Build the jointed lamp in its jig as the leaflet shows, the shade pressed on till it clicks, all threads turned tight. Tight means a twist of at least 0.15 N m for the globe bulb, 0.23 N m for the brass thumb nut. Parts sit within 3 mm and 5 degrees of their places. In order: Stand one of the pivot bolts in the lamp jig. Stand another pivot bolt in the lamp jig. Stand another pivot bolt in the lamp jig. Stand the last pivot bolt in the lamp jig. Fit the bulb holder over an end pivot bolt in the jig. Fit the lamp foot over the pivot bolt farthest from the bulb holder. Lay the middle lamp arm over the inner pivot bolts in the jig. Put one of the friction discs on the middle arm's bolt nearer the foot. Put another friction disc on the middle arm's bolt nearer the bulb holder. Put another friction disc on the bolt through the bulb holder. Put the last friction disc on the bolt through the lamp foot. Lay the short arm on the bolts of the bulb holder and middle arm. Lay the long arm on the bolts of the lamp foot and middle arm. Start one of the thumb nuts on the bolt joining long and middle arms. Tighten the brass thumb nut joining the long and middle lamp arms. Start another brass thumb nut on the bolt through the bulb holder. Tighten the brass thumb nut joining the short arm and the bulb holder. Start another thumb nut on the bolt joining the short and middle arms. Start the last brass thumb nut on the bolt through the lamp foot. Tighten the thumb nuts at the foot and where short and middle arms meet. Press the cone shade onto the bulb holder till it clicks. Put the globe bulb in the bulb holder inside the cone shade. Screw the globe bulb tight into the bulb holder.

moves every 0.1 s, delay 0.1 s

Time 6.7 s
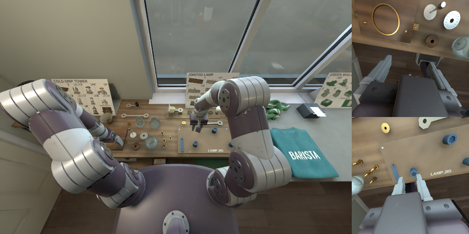C554 R525665345501600500600499501032e535554304 L404672320501600500600499501094e425552295 E500554

R447504511
R447506510 L501499499
R447509510
R447512510
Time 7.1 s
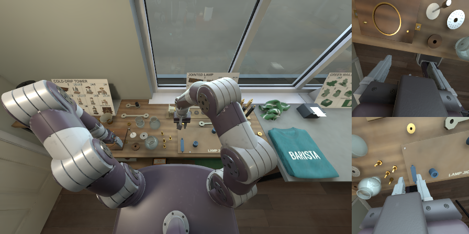C554 R502667349501600500600499501032e522561308 L403673319500600500600500501094e424553295 E500554

R449516510
R451520510501500501500
R457527508
R466534506
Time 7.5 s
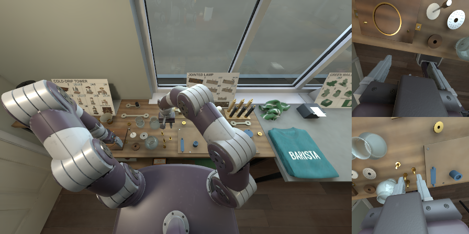C554 R480675354501600500600499501032e509573313 L404673319500600500600500501094e425553295 E500554

R477534504
R489527502
R497516500
R500507500
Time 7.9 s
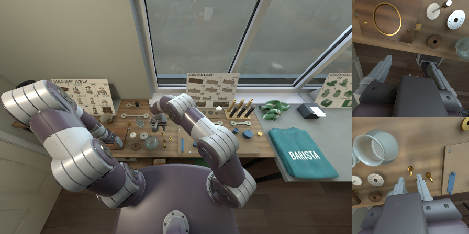C554 R472688355501600500600499501032e504584316 L404673319500600500600500501094e425552294 E500554

hold
hold
R501499499
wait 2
R502498498 L502498498
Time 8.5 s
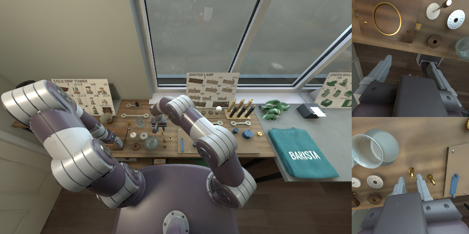C554 R472689355500600500600500501032e504584316 L404673319500600500600500501094e425553295 E500554

hold
hold
hold
R502507499
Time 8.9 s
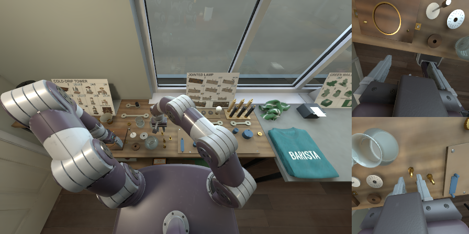C554 R472689355500600500600500501032e504584316 L404672319500600500600500501094e425552294 E500554

R503516499
R503522499
R502522500
R502519499
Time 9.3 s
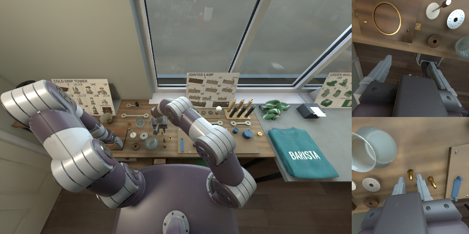C554 R472696355500600500600500501032e503590318 L404673319500600500600500501094e425552294 E500554

R502514499
R501507499
hold
hold
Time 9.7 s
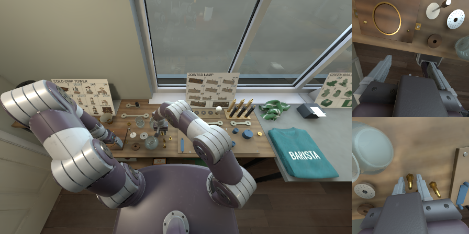C554 R473701355500600500600500501032e502593319 L404673319500600500600500501094e425552294 E500554

R501499499500499500468
hold
hold
hold
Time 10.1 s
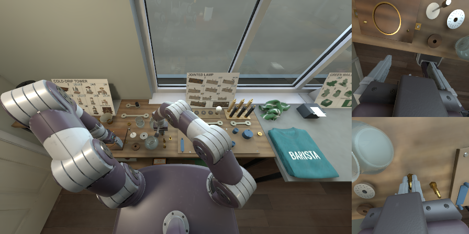C554 R473701355500600500600500502011e502593319 L404673319500600500600500501094e425552294 E500554

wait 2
R501491499
R502481499
R508470500500501500500
R517463500500502500500
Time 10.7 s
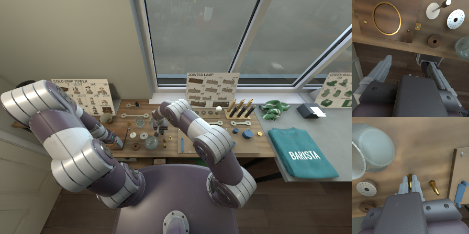C554 R473696355500600500600500502011e504587318 L404673319500600500600500501094e425552294 E500554

R529463500
R540468501
R546475502499502499500
R549481502
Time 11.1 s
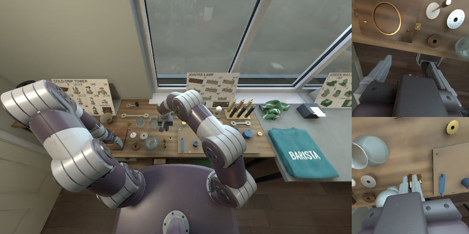C554 R486682356499600501600501500011e514573316 L404673319500600500600500501094e425552295 E500554

R551485501499502499500
R552488501
R553491501500502499500
R553493502
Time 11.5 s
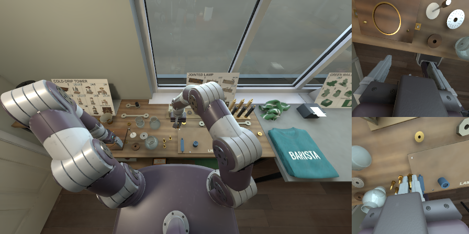C554 R507676357499600500600501497011e527566315 L404673319500600500600500501094e425552294 E500554

R553495502500502499500
R553497502
R554497502500502499500
R554498502
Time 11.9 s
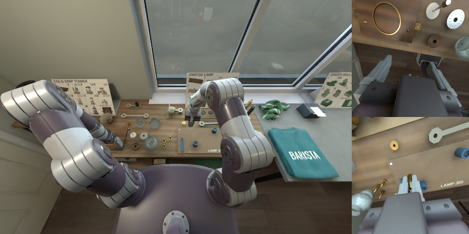C554 R529675359499600500600501495011e539564316 L404673319500600500600500501094e424552294 E500554

R553500501500501499500
R553501501500502499500
R553504502
R552508502500502499500
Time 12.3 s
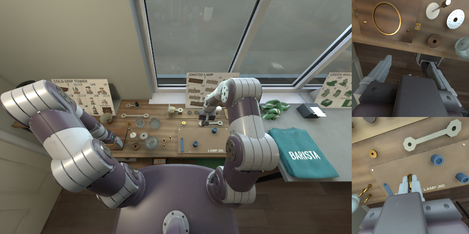C554 R551675360499600500600501492011e551564317 L404672319500600500600500501094e424552294 E500554

R547514501
R540519501500501499500
R526520500500501499500 L500499499
R512517499
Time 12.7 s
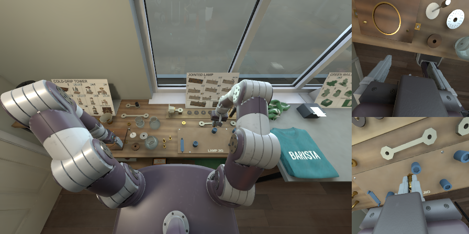C554 R569681361500600500600500491011e561570320 L404672319500600500600500501094e424552294 E500554

R504510499
hold
hold
hold
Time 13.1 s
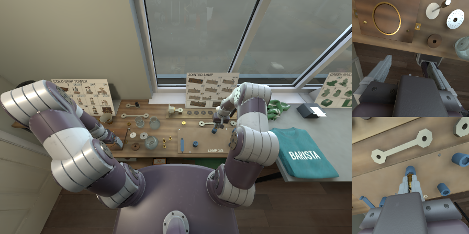C554 R571685361500600500600500490011e561572321 L404672319500600500600500501094e424552294 E500554

hold
hold
R499499500
hold
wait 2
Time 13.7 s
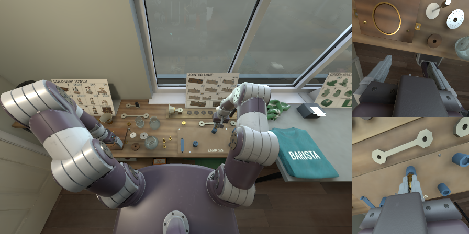C554 R571685362500600500600500490011e561572321 L404672319500600500600500501094e424552294 E500554

R501501498
R501502497500501500500
R501504497500502501500
R501504497
R500504498500501500500
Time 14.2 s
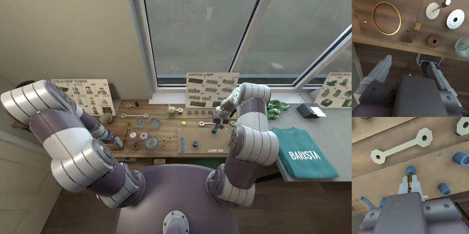C554 R571687361500600500599500489011e562573322 L404672319500600500600500501094e424552294 E500554

R500505498
R500505499
R500505499
R500504499500499500500
